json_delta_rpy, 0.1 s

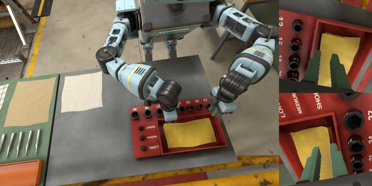R 653 -118 118, 19 7 -98, -98 1 -19, 18. L 652 98 119, 21 -5 -98, 98 0 21, 18. Base. Camera 806 -236 775, -42 0 -91, 12 99 -6

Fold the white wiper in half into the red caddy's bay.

{}
